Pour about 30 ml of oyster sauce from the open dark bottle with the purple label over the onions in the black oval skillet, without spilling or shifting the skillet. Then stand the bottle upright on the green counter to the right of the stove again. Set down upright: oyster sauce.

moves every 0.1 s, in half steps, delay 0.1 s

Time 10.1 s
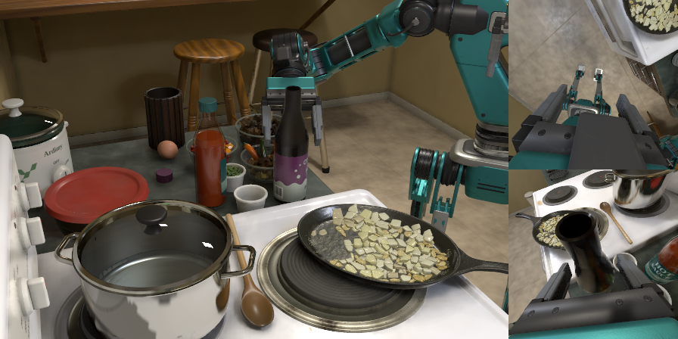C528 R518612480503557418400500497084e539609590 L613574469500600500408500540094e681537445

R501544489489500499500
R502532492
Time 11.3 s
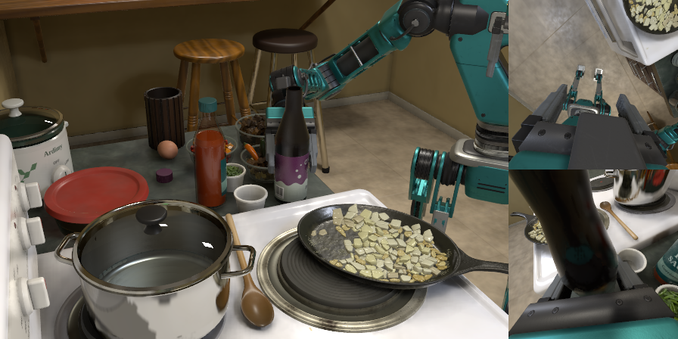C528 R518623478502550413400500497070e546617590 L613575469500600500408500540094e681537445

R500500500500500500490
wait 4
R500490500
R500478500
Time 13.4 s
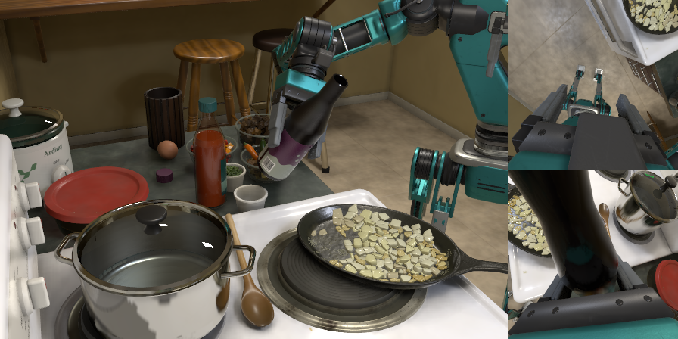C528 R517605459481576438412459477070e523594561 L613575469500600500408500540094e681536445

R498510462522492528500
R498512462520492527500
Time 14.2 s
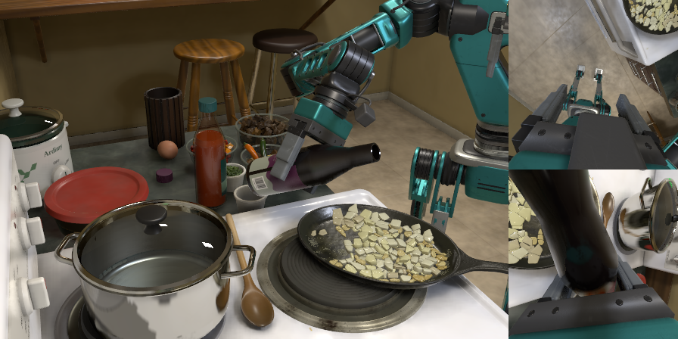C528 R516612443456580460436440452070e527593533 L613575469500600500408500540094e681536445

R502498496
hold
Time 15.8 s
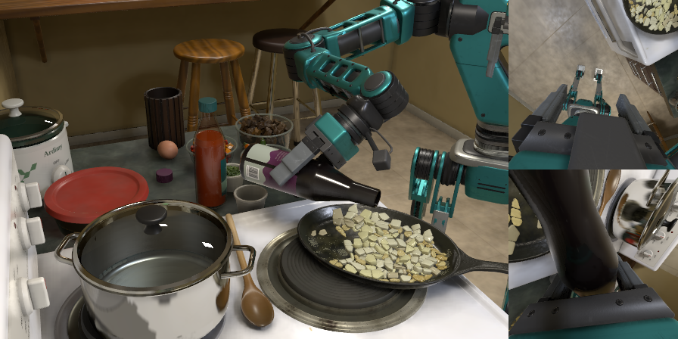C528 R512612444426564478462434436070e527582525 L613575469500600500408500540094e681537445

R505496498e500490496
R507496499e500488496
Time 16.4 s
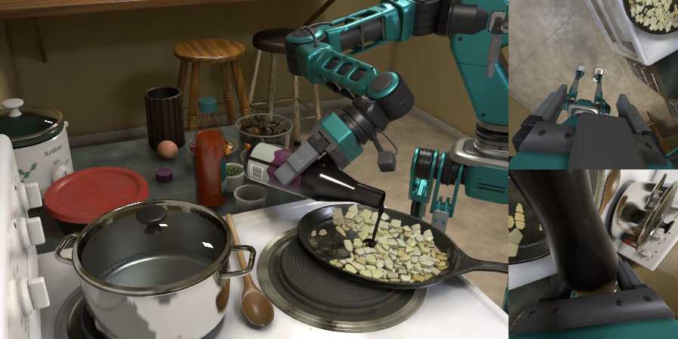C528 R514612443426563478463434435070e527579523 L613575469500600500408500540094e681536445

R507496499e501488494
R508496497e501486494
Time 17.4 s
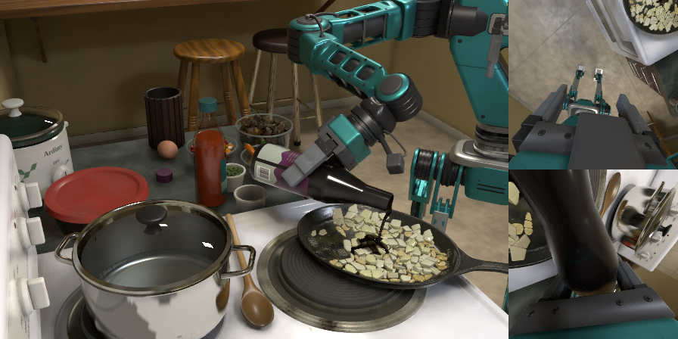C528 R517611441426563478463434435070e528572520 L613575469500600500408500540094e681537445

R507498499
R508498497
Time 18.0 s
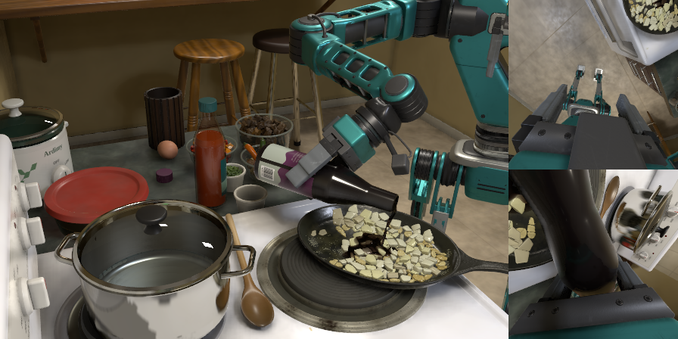C528 R518611440425563478463434435070e528572519 L613575469500600500408500540094e681537445

R504508500494500488500
R503516499487500476500
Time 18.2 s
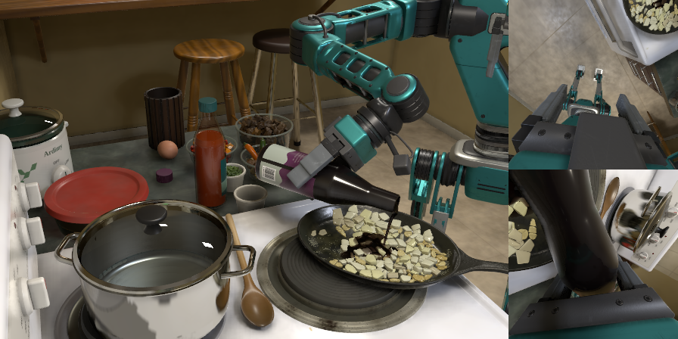C528 R519612440426563478463434435070e529572519 L613575469500600500408500540094e681537445

R500508500483500472500
R500496500481500471500
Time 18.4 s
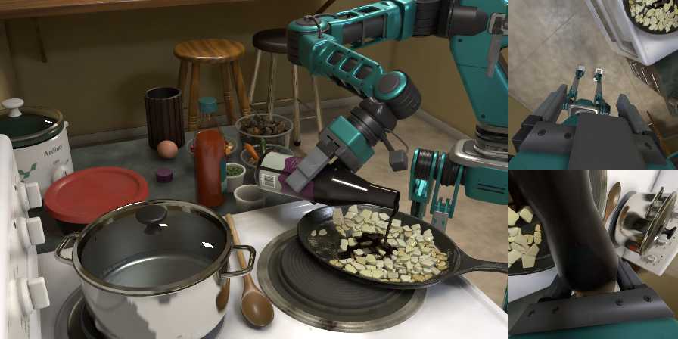C528 R519614440433569474456434439070e527573521 L613575469500600500408500540094e681537445

R499490502483500472500
R499488502486500478500
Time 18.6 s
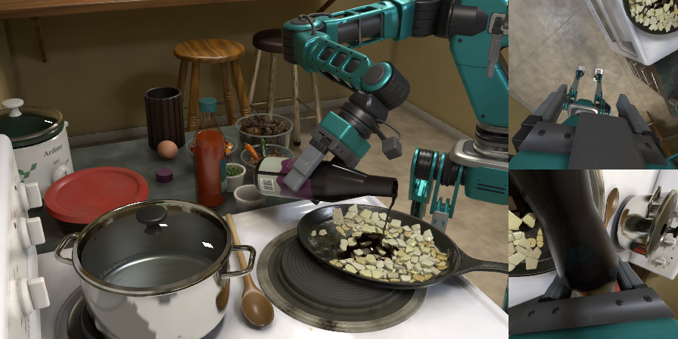C528 R519613440441574469448435444070e525573525 L613575469500600500408500540094e681537445

R499490502490500484500
R500492500493500488500
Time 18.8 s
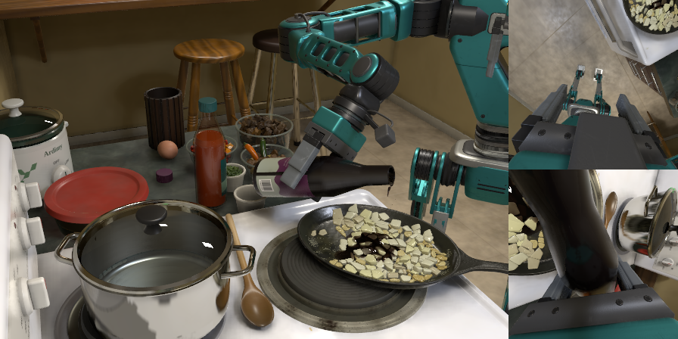C528 R519612440447577465443437447070e524573528 L613575469500600500408500540094e681537445

R499496502496500494500
hold
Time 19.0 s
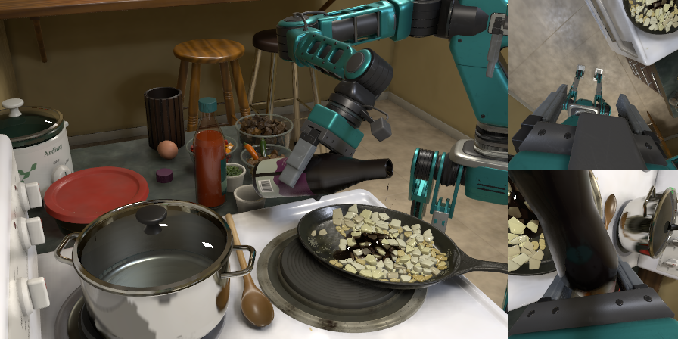C528 R518612440450579463440438449070e523573530 L613575469500600500408500540094e681537445

R502496501
hold
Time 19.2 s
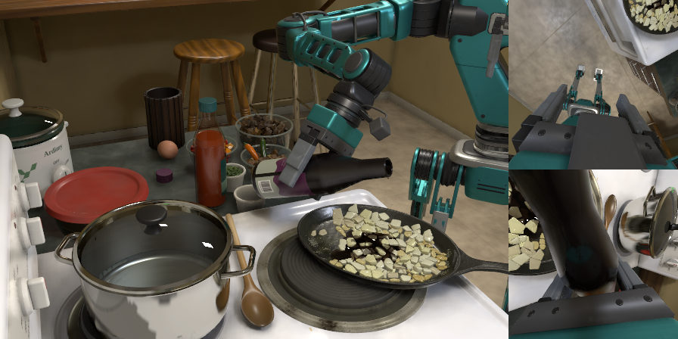C528 R518612440451579463440438449070e523573530 L613575469500600500408500540094e681537445

hold
hold
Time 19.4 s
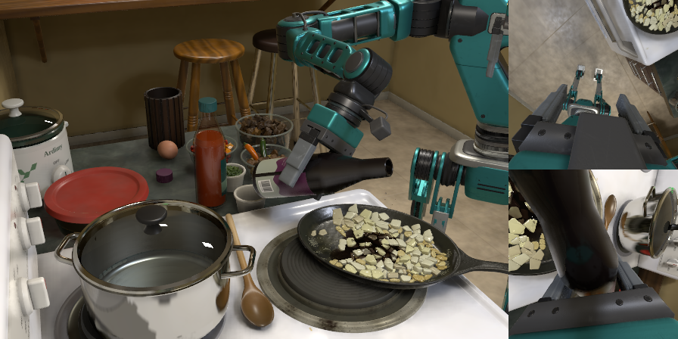C528 R518612440450579463440438449070e523573530 L613575469500600500408500540094e681537445

hold
hold
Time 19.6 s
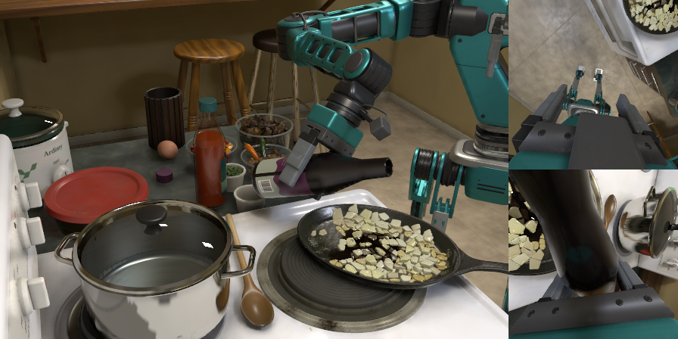C528 R518612440450579463440438449070e523573530 L613575469500600500408500540094e681537445

hold
hold
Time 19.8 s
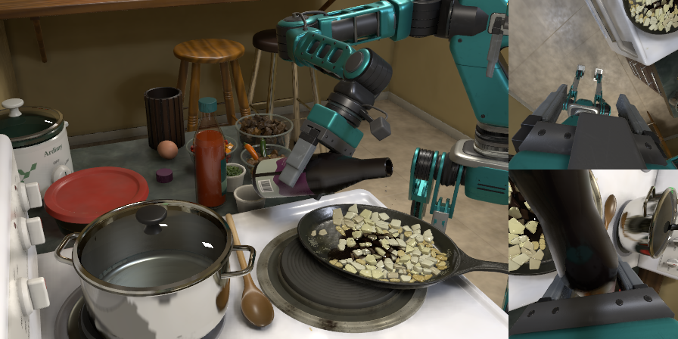C528 R518612440450579463440438449070e523573530 L613575469500600500408500540094e681537445

hold
hold
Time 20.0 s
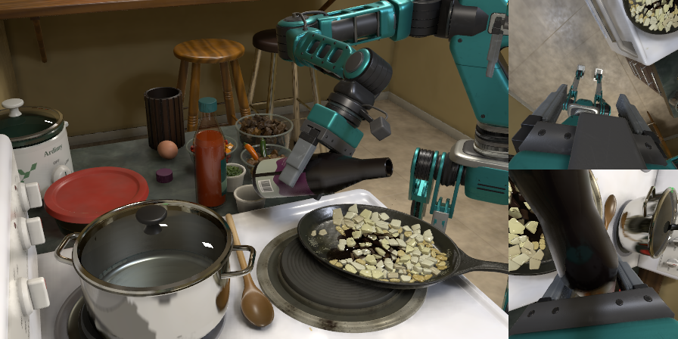C528 R518612440450579463440438449070e523573530 L613575469500600500408500540094e681537445

hold
hold
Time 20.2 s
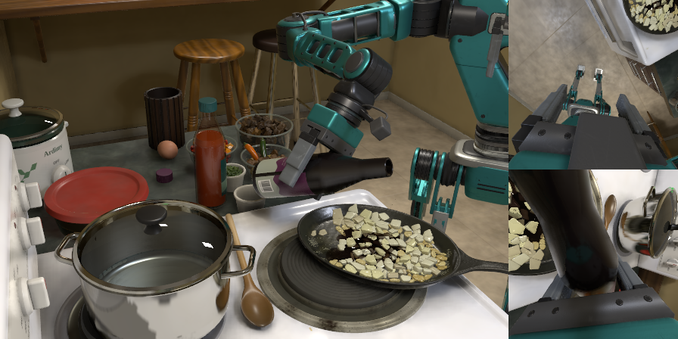C528 R518612440450579463440438449070e523573530 L613575469500600500408500540094e681537445

hold
hold
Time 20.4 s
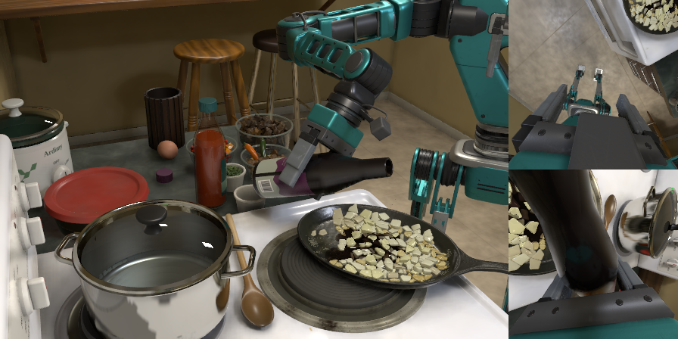C528 R518612440450579463440438449070e523573530 L613575469500600500408500540094e681537445

hold
hold
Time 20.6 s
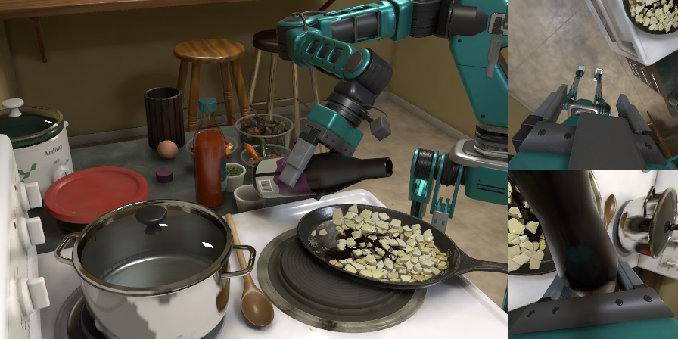C528 R518612440450579463440438449070e523573530 L613575469500600500408500540094e681537445

hold
R499496506497500496500
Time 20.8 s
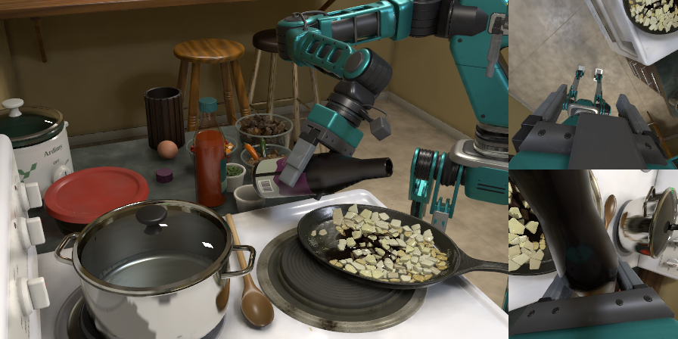C528 R518612440450579463440438449070e523573530 L613575469500600500408500540094e681537445

R501492512495502493500
R499488520488504488500
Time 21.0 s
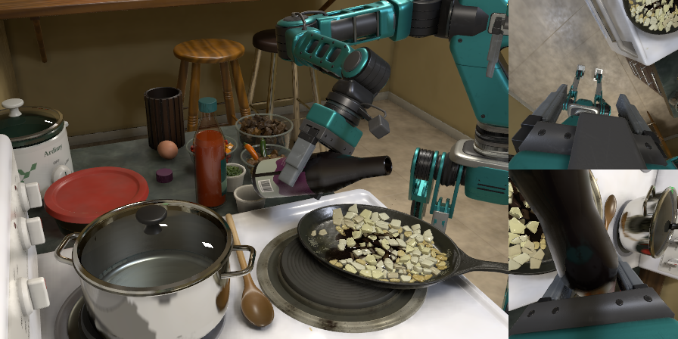C528 R518612441452579462439439450070e522573531 L613575469500600500408500540094e681537445

R500484527484504481500
R498482537481506475500
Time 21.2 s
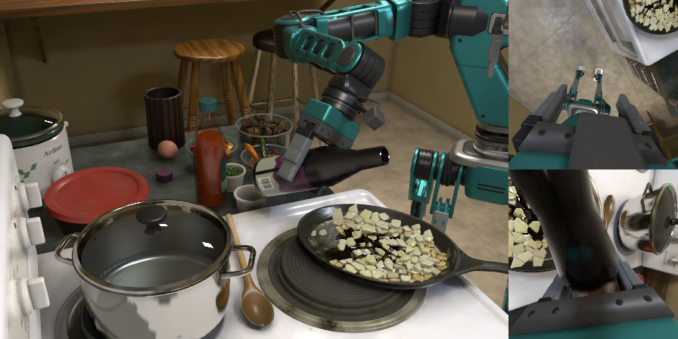C528 R518611443456580459435440454070e521574534 L613575469500600500408500540094e681537445

R499478539480506473500
R498478541478508472500
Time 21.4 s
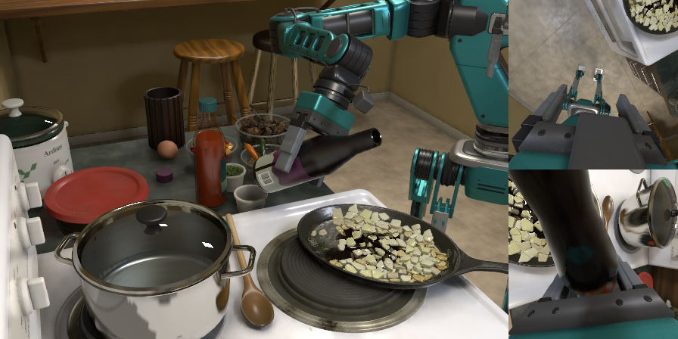C528 R518609447463580453428444460070e519574541 L613575469500600500408500540094e681537445

R498478541478508472500
R500480542478506472500
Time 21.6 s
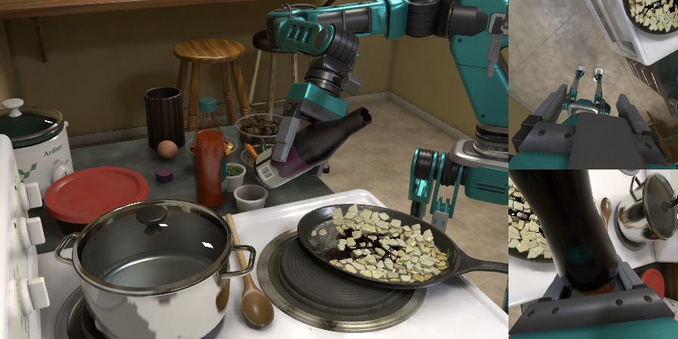C528 R518607452470580447421449467070e518573550 L613575469500600500408500540094e681537445

R500480542477506474500
R499484539477508474500
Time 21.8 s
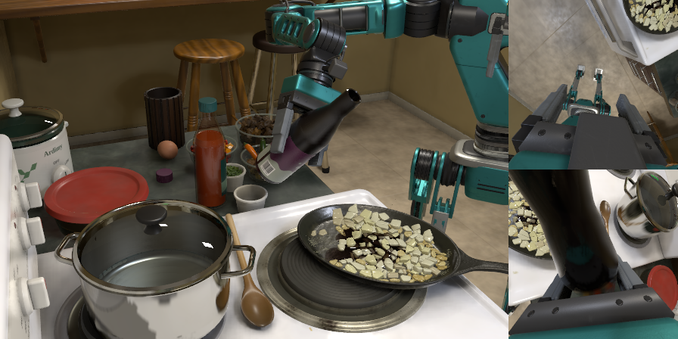C528 R518605456478578441415455473070e517573558 L613575469500600500408500540094e681537445

R501490540478508472500
R502498541478506472500
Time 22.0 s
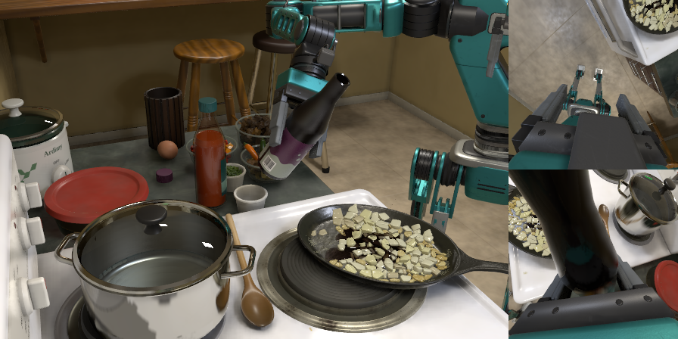C528 R518604460484574435410462480069e517571567 L613575469500600500408500540094e681537445

R502502543478508472500
R502506541478508472500
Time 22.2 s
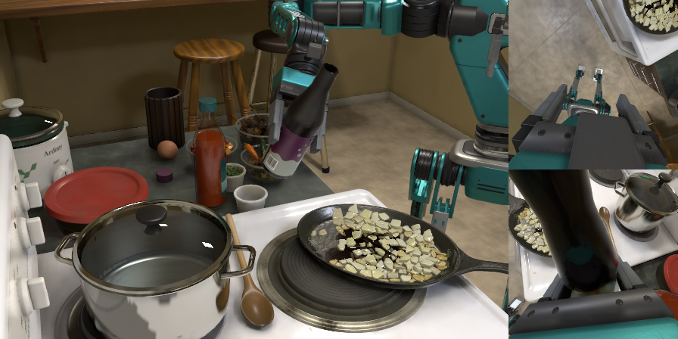C528 R518604465490569429405471485069e519569576 L613575469500600500408500540094e681537445

R503506539478506472500
R503508539477506474500
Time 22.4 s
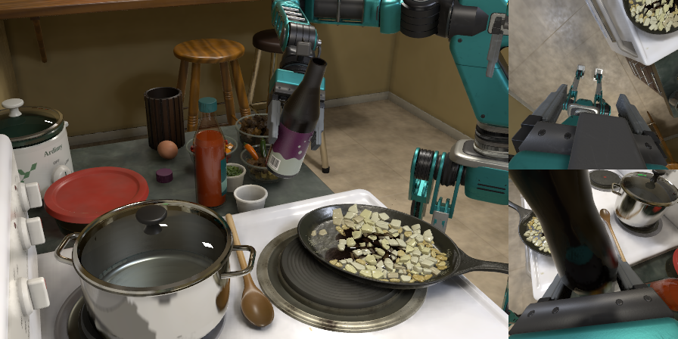C528 R518605469495564423402481490069e521567584 L613575469500600500408500540094e681537445

R502512538479506474500
R501524531484506479500
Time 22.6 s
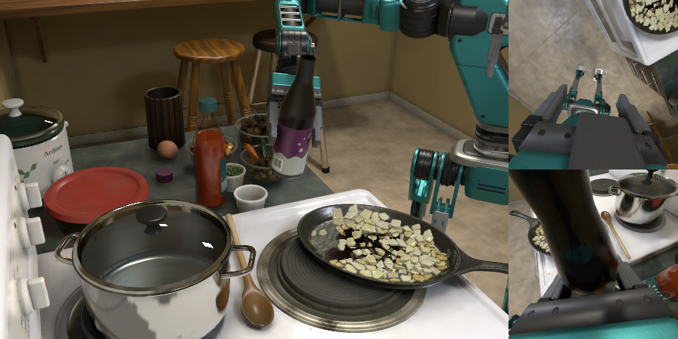C528 R519607474500557418401490494069e523564590 L613575469500600500408500540094e681537445

R499536521487504485500
R501548512493502492500
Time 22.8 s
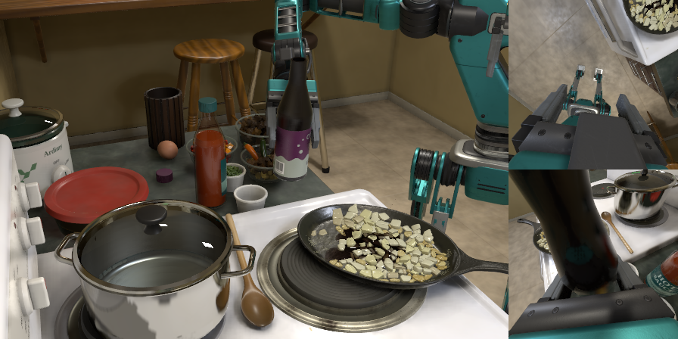C528 R519610477502552415400498496069e525561594 L613575469500600500408500540094e681537445

R499552506
R501546503
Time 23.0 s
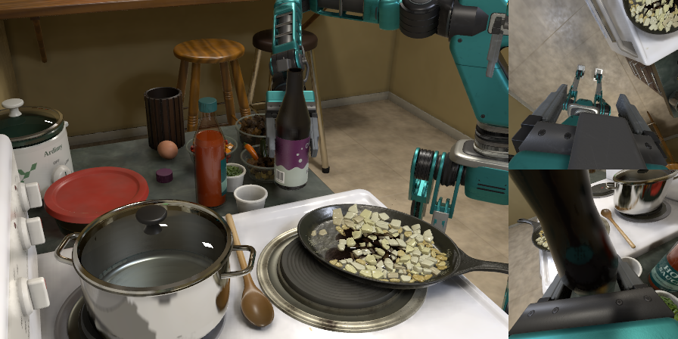C528 R519616478503550413400500497069e525561594 L613575469500600500408500540094e681537445

R499534502
R500520500
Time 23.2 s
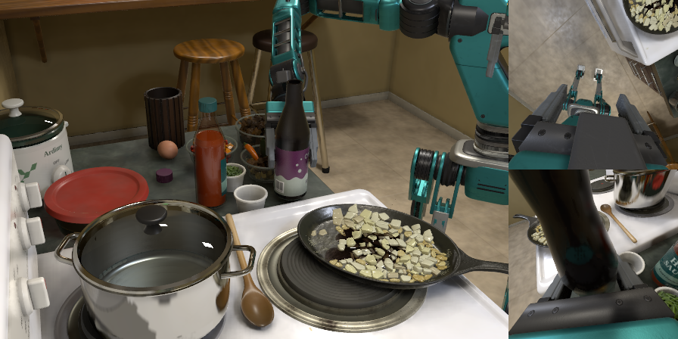C528 R519621478503550413400500497069e525563593 L613575469500600500408500540094e681537445

R500508500500502500500
hold
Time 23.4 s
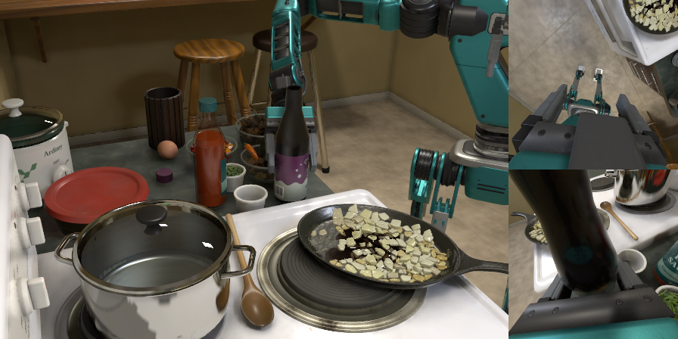C528 R518623478503550413400500497069e524564592 L613575469500600500408500540094e681537445

hold
hold
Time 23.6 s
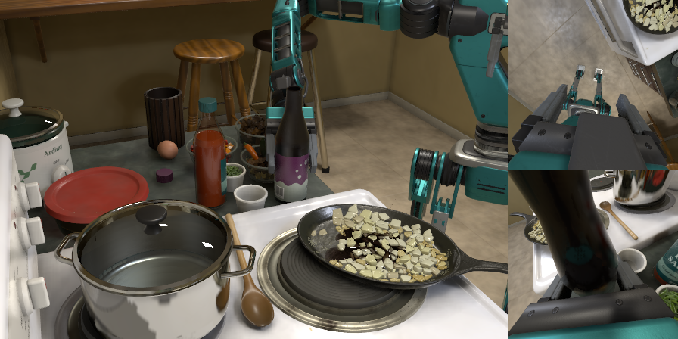C528 R519623478502550413400500497069e524564592 L613575469500600500408500540094e681537445

hold
hold
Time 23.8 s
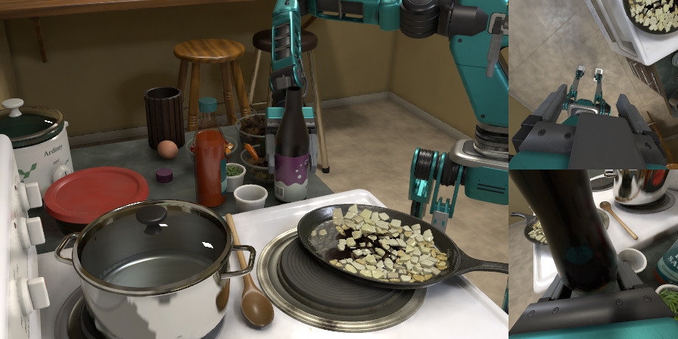C528 R519623478502550413400500497069e524564592 L613575469500600500408500540094e681537445

hold
hold
